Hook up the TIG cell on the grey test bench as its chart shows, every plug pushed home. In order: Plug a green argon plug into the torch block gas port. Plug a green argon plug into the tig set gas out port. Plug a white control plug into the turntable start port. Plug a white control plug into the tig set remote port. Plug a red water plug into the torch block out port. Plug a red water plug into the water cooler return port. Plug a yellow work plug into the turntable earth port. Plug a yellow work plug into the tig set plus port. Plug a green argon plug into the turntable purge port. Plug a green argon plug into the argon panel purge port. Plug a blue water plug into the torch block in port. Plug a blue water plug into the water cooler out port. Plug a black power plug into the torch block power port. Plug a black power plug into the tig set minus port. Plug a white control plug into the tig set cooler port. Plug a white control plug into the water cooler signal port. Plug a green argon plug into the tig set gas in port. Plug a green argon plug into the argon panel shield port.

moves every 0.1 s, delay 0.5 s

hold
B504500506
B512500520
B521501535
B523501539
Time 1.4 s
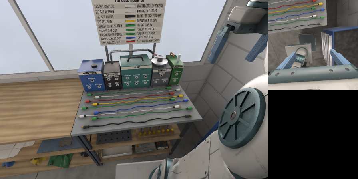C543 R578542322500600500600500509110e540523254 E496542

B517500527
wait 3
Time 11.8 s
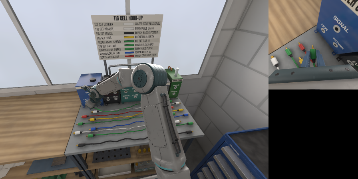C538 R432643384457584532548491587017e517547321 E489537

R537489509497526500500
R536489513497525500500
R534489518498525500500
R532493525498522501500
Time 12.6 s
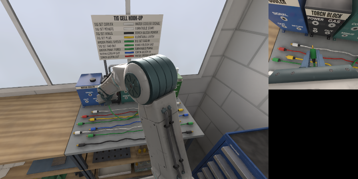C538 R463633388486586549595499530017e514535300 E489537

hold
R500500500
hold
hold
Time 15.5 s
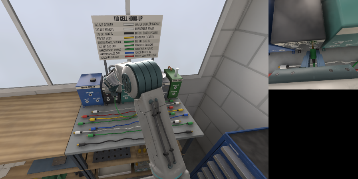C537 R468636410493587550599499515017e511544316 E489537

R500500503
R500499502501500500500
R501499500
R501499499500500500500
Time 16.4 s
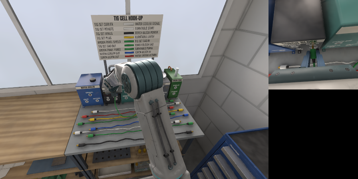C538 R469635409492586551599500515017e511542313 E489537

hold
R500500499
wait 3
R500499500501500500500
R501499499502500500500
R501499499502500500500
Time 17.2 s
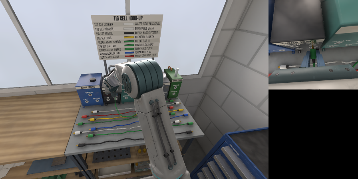C538 R469636408493586551599500515017e511542313 E489537

R501500502
R499500504
R499500505
R499500505
R499500507
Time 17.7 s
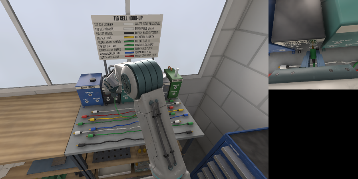C538 R469635408493585552599499515017e511542312 E489537

R499499508
R499499508
R499499508
R499499509
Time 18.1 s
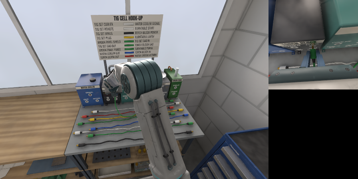C538 R469635410493585553599499515017e510543313 E489537

R499499510
R498499510
R499499509
R498499511
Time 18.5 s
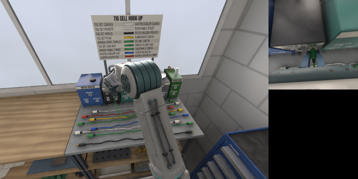C538 R468635412493585551599499515017e510544315 E489537

hold
R500501502500500500500
R499500502502500501500
hold
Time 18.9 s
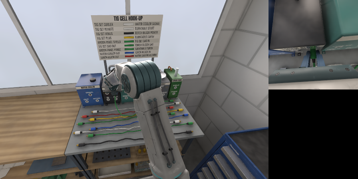C538 R468635413493586551599499515017e510545316 E489537

R500500503
hold
hold
R500500501500500500500
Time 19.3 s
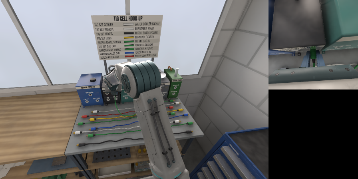C538 R468635412493586551599499515017e510544315 E489537

hold
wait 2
R500500500
hold
hold
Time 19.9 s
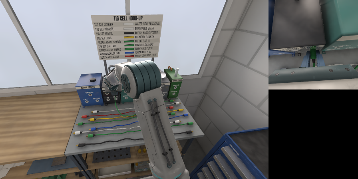C538 R468635412493585552599499515017e510544315 E489537

hold
hold
R500500500500500500517
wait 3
R501494496501500500497
R503483490502499500500
R510477479501501501500
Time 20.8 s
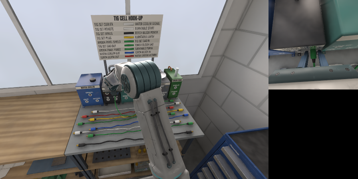C538 R468635412493585552599499515034e510544315 E489537

R522481468500504501500
R534497465500509501500
R543517469501514501500
R551528479501519501500
R558525488501520502500
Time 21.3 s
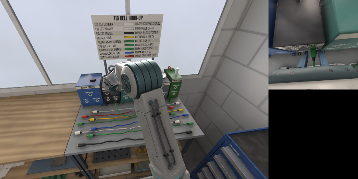C538 R469631409492584553599499515031e513540309 E489537

R563516495501521502500
R567508502501521502500
R566503506500521501500
R567501508500521501500
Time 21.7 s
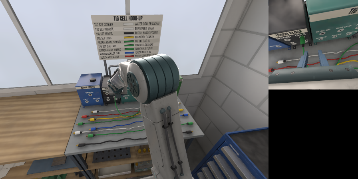C538 R488634395501584555600502495031e515534298 E489537

R567500508501521502500
R567500508502521502500
R567500509501520501500
R566500509501520501500
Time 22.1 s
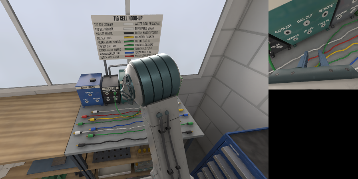C538 R512639395513583554595505469031e517534298 E489537

R566501510501521502500e516508521
R565501511502521502500e518510524
R563504516502520502500
R559508523501520501500
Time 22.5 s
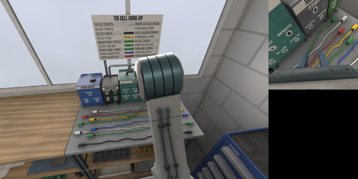C538 R540639399527583549581508442031e521535304 E489537

R548517529501517501500
R530527533501511501500
R514530530501505500500
R503527525
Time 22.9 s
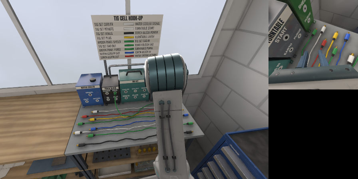C538 R568640404538583540560512420031e528540314 E489537

R499519516500500500500
R498509507
hold
R499499500
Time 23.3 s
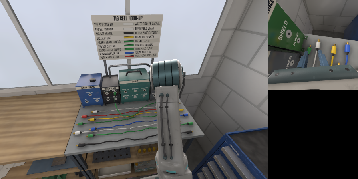C538 R585650417544584532541513410031e532552331 E489537

hold
hold
hold
R500499501
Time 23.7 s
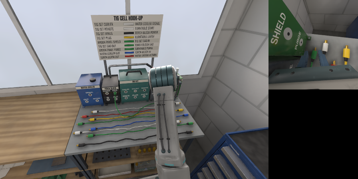C538 R585655422544584532540513409031e532557335 E489537

hold
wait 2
R500506499497502499500
R499513498493503499500
R499516499
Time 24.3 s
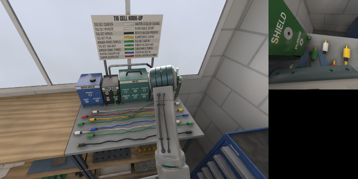C538 R585654422544584532541513410031e532557335 E489537

R500514500498501500500
R500510499
R499507500
R500503500
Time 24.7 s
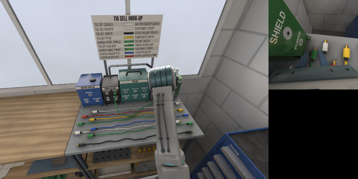C538 R585657422546585527539509408031e532559337 E489537

hold
R500500500500500500469
hold
hold
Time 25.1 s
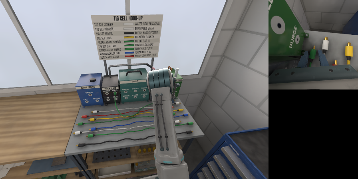C538 R585662422546585525538507408031e531562340 E489537

hold
hold
hold
R498488493
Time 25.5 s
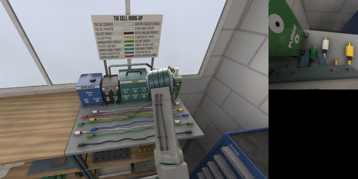C538 R585662422546585525538507408017e531562340 E489537

R495476484
R491464474500497500500
R488460467500493500500
R485458460499487499500
R483460454498481499500
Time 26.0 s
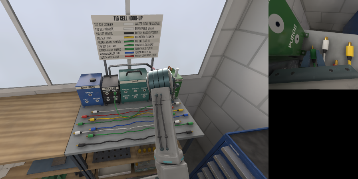C538 R584659420546585525538507408017e531561338 E489537

R481464451498477499500
R479467449499476500500
R471470451499476500500
R463474455498476499500
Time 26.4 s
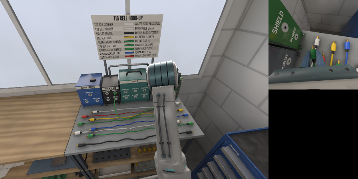C538 R580644407544585530548507412017e529545322 E489537

R451482465498476499500
R442489475498476499500
R435496489498476499500
R433501501498476499500
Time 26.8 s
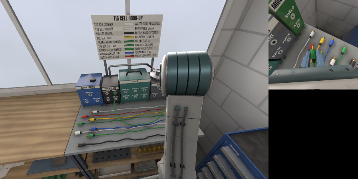C538 R570630386532585542574505433017e535529292 E489537

R435506516498476499500
R440509528499475500500
R447512539499476500500
R455513547499478500500
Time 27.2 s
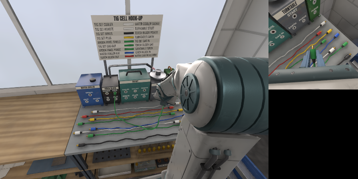C538 R548625375518585549593502463017e537526274 E489537

R464514549499483500500
R474514547500490500500
R483512539
R490510531
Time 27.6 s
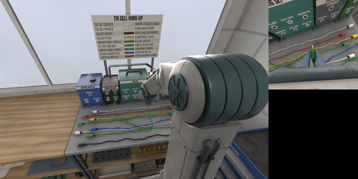C538 R522628385501586551600500498017e532527284 E489537

R497506518
hold
R501499500
hold
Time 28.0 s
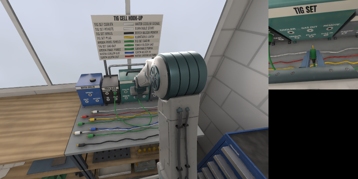C538 R510633403493587549599499515017e528534303 E489537

hold
hold
hold
R500500502
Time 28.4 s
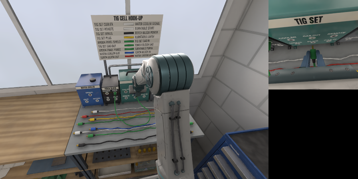C538 R509635408493586550599500515017e527536307 E489537

R499500504501499500500
R499500506502499501500
R500499506502500501500
R500499506502500500500
R499500506
R498500506
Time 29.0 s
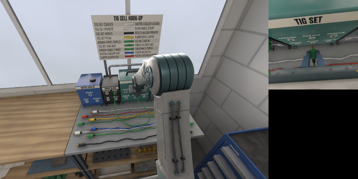C538 R509635409493586550599499515017e527536308 E489537

R499500506
R499501505
R500502505
R500502505
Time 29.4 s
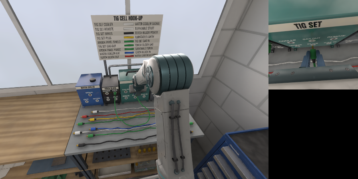C538 R509635411492585552599500515017e527537309 E489537

R499502505
R499502505
R499501505
R499500506
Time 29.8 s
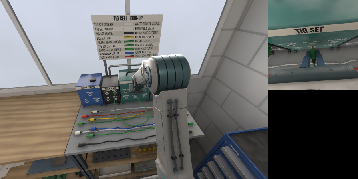C538 R508635414492585552599500515017e527538311 E489537

R499501507
R499500508
R499500507
R498500509
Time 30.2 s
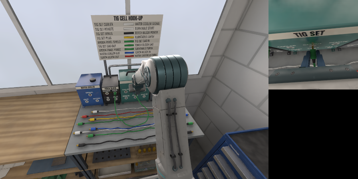C538 R508636416492585552599500515017e526539313 E489537

R498500510
R498500510
R499500508
R499500510
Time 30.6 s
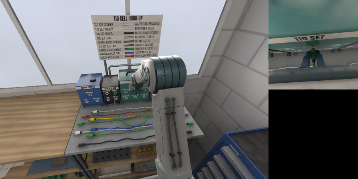C538 R508636417492585552599500515017e526540315 E489537

R498500512
hold
R500501502501500500500
hold
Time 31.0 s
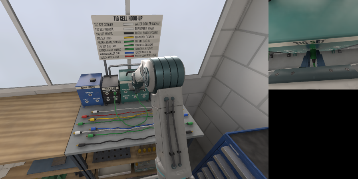C538 R507635419493586551599500515017e526541316 E489537

hold
R500501503501500500500
hold
hold
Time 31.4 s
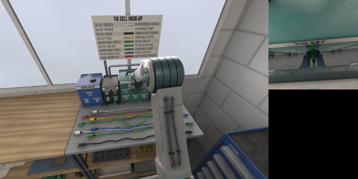C538 R507635419493586550599500515017e526541316 E489537

R500501501500500500500
hold
hold
hold
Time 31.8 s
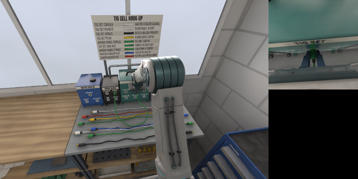C538 R507636418493586551599499515017e526540315 E489537

R500500500
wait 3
R500500500500500500512
hold
hold
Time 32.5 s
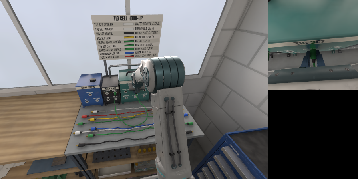C538 R507636418493586551599499515017e526540315 E489537

hold
R500499500500500500497
R502490494502500501500
R505480486
R515478474501505500500
R526486466500512500500
R534502467499519500500
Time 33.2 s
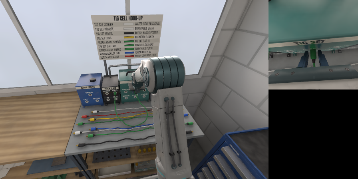C538 R507636418493586551599499515029e526540315 E489537

R539517473499523500500
R543524483499526500500
R548522488499527500500
R552515493499527500500
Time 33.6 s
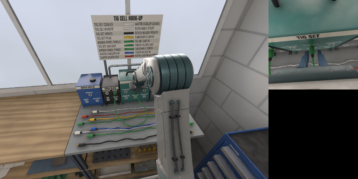C538 R512629411495585553599500510026e527534303 E489537

R553510497499527500500
R553505501500527500500
R553503503500527500500
R554501505499527500500
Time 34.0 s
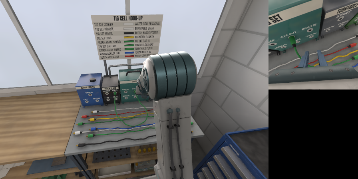C538 R529635401512585551597501476026e522534301 E489537

R553501505499527500500
R553502505500526500500
R552503505500526500500
R551505506499526500500
